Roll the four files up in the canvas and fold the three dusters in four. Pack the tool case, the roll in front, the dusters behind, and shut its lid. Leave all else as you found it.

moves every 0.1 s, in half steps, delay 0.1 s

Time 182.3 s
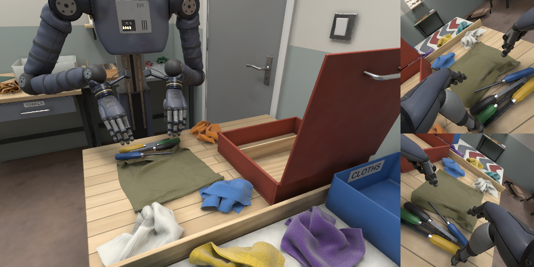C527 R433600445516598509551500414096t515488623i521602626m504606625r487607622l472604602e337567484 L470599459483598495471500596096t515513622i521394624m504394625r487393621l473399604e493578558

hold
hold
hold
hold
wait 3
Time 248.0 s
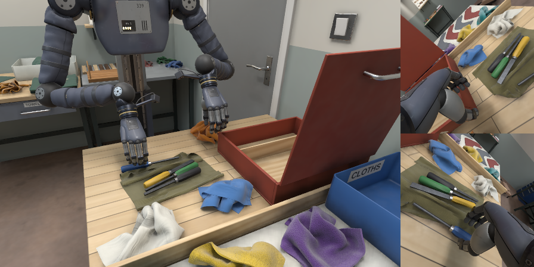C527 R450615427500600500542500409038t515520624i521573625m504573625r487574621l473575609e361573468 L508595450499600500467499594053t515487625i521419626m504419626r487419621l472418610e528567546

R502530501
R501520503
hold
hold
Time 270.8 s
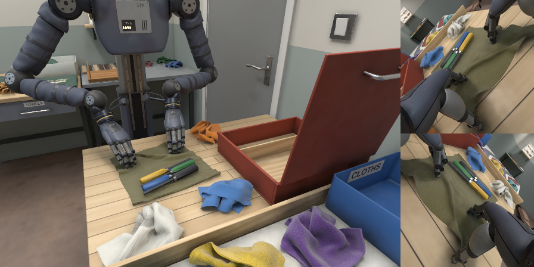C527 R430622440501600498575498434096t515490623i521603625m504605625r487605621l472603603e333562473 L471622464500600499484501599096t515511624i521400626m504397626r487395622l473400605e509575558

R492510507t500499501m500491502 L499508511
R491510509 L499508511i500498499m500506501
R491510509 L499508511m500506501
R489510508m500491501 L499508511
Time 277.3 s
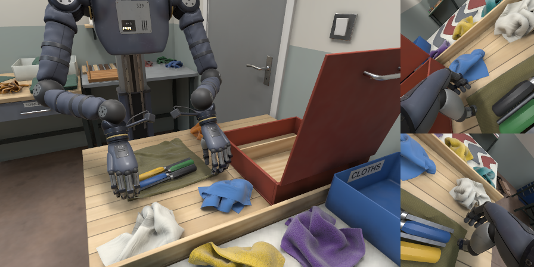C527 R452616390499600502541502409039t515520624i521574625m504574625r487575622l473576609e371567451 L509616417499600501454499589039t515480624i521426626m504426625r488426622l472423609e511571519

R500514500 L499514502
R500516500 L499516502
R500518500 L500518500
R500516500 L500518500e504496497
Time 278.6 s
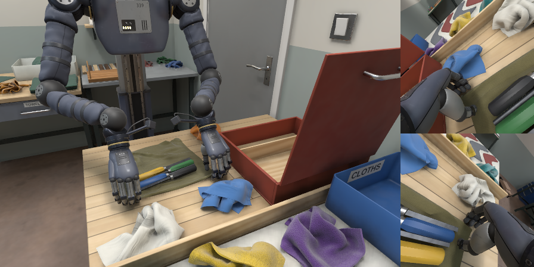C527 R452621390499600502541502409033t515522624i521571626m504570625r487572622l473573609e372567453 L509621417499600501454499589033t515477624i521430626m504429625r488429622l472426609e511571519

R503500495t500504500i500495500m500495500r500495500l500495500 L503500495t500496500i500506500m500505500r500505500l500505500
R503500495t500504500i500495500m500495500r500495500l500495500 L503500495t500496500i500506500m500505500r500505500l500505500
R503500495t500504500i500495500m500495500r500495500l500495500 L503500495t500496500i500506500m500505500r500505500l500505500
R503500495t500504500i500494500m500494500r500495500l500495500 L503500495t500496500i500506500m500505500r500505500l500505500
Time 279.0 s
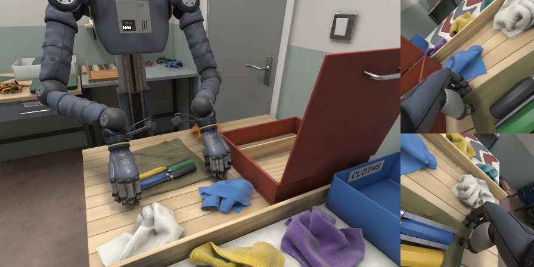C527 R452621389499600502541502409023t515527624i521565626m504564625r487566622l472567609e373567452 L510621416499600501454499589022t515473624i521436626m504435625r488435622l472432609e511571518

R503500495t500504500i500494500m500495500r500495500l500495500 L503500495t500496500i500506500m500505500r500505500l500505500
R503500495t499504500i500494500m500494500r500495500l500495500 L503500495t500496500i500506500m500505500r500505500l500505500
R501500494t499504500i500494500m500494500r500495500l500495500 L503500495t500496500i500507500m500505500r500505500l500505500
R501500494t500505500i500494500m500494500r500495500l500495500 L501500494t500495500i500507500m500505500r500505500l500505500
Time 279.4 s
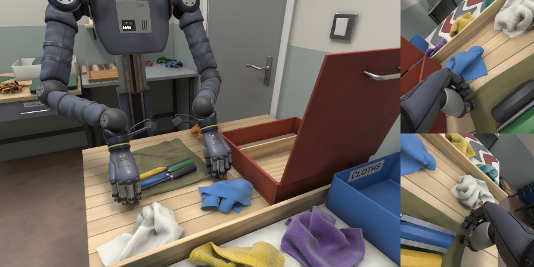C527 R453621387499600502541502409012t515531624i521558626m504558626r487560622l472561609e374567451 L511621415499600501454499589011t515468624i521443626m504441625r488441622l472438609e511570517

R503500495t500505500i500494500m500494500r500495500l500495500 L501500494t500495500i500507499m500505500r500505500l500506500
R503500495t500505500i500493500m500494500r500495500l500495500 L503500495t500495500i500508499m500505500r500505500l500506500
Rt500505500i500493499m500494500r500495500l500495500 Lt500494500i500507498m500505500r500505500l501506500
Rt500505500i500493499m500494500r500495500l500495500 L501500498t500493499m500506499r500506500l501506500
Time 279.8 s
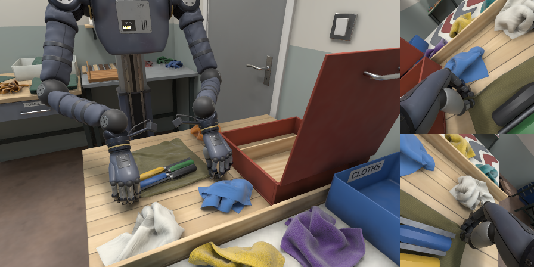C527 R453621386499600502541502409000t515537625i521551626m504550626r487554622l472555609e375566451 L511621414499600501454499589002t515465625i521450626m504447626r488447622l472445609e511570516

R500500500t500506500r500494500l501495500 Lt500492500m500506500r500506500l501506500
Rt500507500r500494500l501496500 Lt500494498m500501499
Ri499499500m500498499 Lt502480493i499509496m500504497
Rt501518494i498493498m501495497 Lt504467485i498516492m500508495
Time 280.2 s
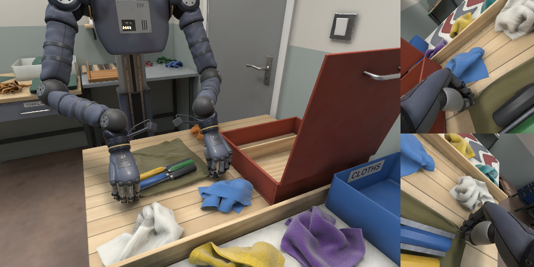C527 R453621386499600502541502409000t515538626i522550625m503548627r487547622l473549609e375566451 L511621414499600501454499589000t515465626i521452625m504450625r488452622l473451609e511570516

Rt503531485i498485493m501491494 Lt505458478i497520489m501511494
Rt505540478i498479490m502488493
Rm502488493 Lt505459479
Lm498510495
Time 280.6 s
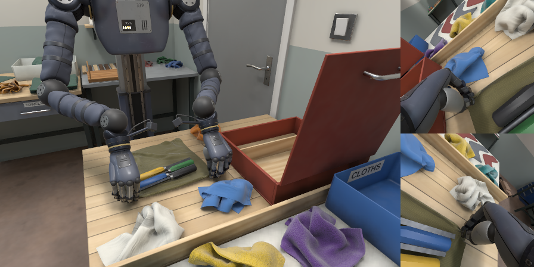C527 R453621386499600502541502409000t514540625i520550626m502548626r487546622l473549609e375566451 L511621414499600501454499589000t516463625i522450625m508451625r488453622l473451609e511570516

Rt506538479 Li496522489
hold
hold
hold
R498498499 L500496500t504460479
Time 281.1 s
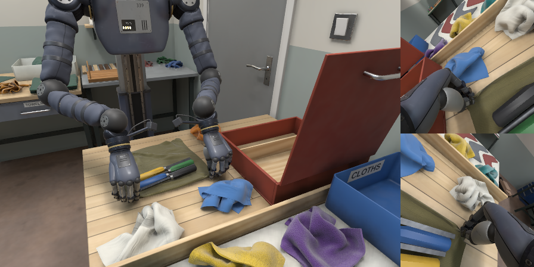C527 R453621386499600502541502409000t515540625i521550625m503549626r487546622l473549609e375566451 L511621414499600501454499589000t516462625i522450626m502452624r488453622l473451609e511570516

R497490501 L499488502
R495480504 L497480505
R494474511 L494474511
R493474514 L493474514
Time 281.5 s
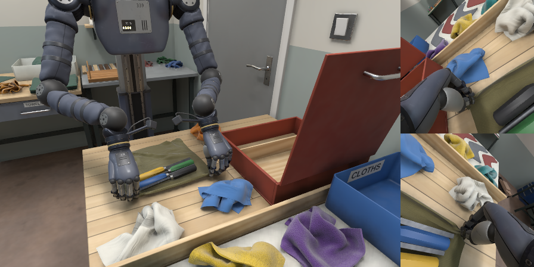C527 R452617387499600502541502409000t515541625i521550625m503549626r487546622l473549609e373566451 L510617415499600501454499589000t516462625i522450626m502452624r488453622l473451609e511570517

R491476518 L491476518
R488478519498500499500i498479490 L489480521
R487482520 L488482523
R487486525496500498500 L485486524496500498500
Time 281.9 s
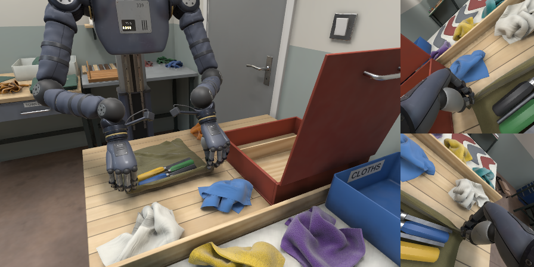C527 R450613391500600501541501409000t514541625i521547624m503549626r487546622l473549609e369567452 L508613419499600501454499589000t516462625i522450626m502452624r488453622l473451609e512571520

R484490526493500496500 L486490527493500496500
R483494527492500498500e468504517 L486492527493500496500
R485496528492500498500e469504515 L485494528493500496500
R483498527493500496500 L483498527493500496500
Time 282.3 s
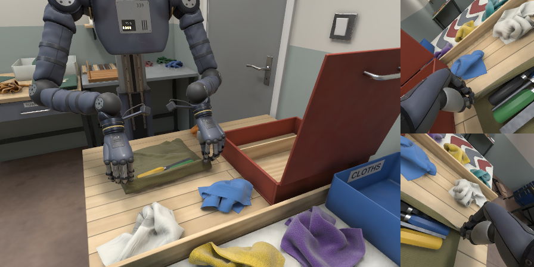C527 R447611396501600496541496409000t514541625i521547624m503549626r487546622l473549609e363568456 L505611424502600496454504589000t516462625i522450626m502452625r488453622l473451609e511573527

R485500528493500496500 L483502527493500496500
R483502527493500496500 L485502528493500496500
R485502528493500496500 L485502528493500496500
R488502523495500497500 L488502523493500496500
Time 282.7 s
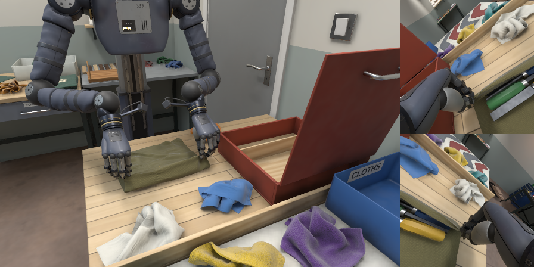C527 R444611402504599491541490409000t514541625i521547624m503549626r487546622l473549609e356569462 L502611430504599491454510588000t516462625i522450626m502452625r488453622l473451609e510575535

R490502515496500500500 L492502516
L496502507
hold
R500500500500500500500
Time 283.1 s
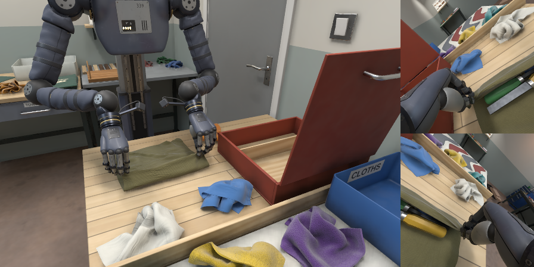C527 R443612405505599488541487410000t514541625i521547624m503549626r487546622l473549609e355570464 L500612432506599488455513588000t516462625i522450626m502452625r488453622l473451609e509576537

L500500500
R499500502
R495500504 L497500505
R493502510 L494500511
